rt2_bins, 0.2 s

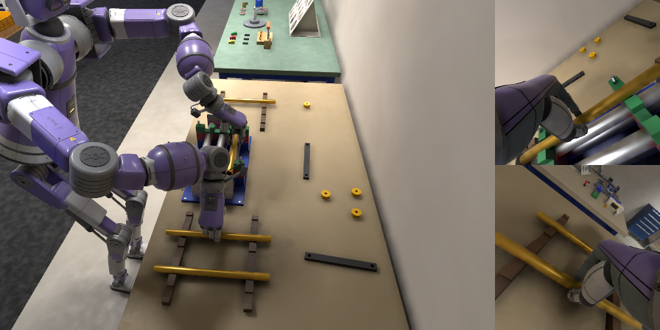R 553 -305 27, 0 0 -100, 0 -100 0, 6, tips 15 31 124, 16 59 125, 6 46 63, -10 42 56. L 568 0 118, 0 2 -100, -100 -2 0, 6, tips 16 -31 125, 16 -59 126, 7 -45 63, -10 -43 56. Base. Camera 680 -818 784, -6 73 -68, 100 9 0

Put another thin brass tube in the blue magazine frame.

0 128 128 128 128 128 128 255 128 128 128 128 128 128 128 128 128 128 128 128 128 128 126 128 128 128 255 128 128 128 128 128 128 128 128 128 128 128 128 128 128 128
